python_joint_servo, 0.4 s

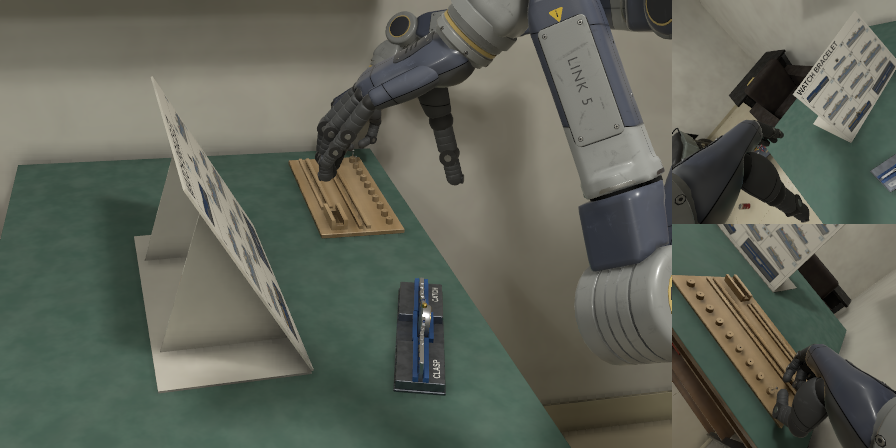R joints 57 75 -98 34 125 -59 -80, 576 -472 41, 2 -3 -100, 75 66 0, 3, tips 17 34 106, 18 60 107, 6 44 74, -10 40 66, -21 39 60. L joints 60 70 -36 112 62 -114 23, 437 320 342, 0 0 -100, -100 0 0, 96, tips 15 12 123, 21 -106 124, 4 -106 125, -13 -107 122, -28 -104 102. Torso joints 594. Base. Camera 370 1132 676, 13 -89 -44, -99 -16 3
right.servo_j([1.001, 1.301, -1.704, 0.598, 2.185, -1.027, -1.395])
right.gripper.move(0.003)
right.move_thumb(0.017, 0.034, 0.106)
right.move_index(0.018, 0.060, 0.107)
right.move_middle(0.006, 0.044, 0.074)
right.move_ring(-0.010, 0.040, 0.066)
right.move_little(-0.021, 0.039, 0.060)
left.servo_j([1.051, 1.225, -0.620, 1.954, 1.081, -1.995, 0.396])
left.gripper.move(0.096)
left.move_thumb(0.015, 0.012, 0.123)
left.move_index(0.021, -0.106, 0.124)
left.move_middle(0.004, -0.106, 0.125)
left.move_ring(-0.013, -0.107, 0.122)
left.move_little(-0.028, -0.104, 0.102)
torso.move(0.594)
base.move(0.000, 0.000, 0.000)

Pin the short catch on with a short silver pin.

right.servo_j([0.998, 1.301, -1.703, 0.598, 2.183, -1.026, -1.391])
right.move_thumb(0.018, 0.033, 0.106)
right.move_middle(0.006, 0.043, 0.074)
right.move_little(-0.022, 0.039, 0.060)
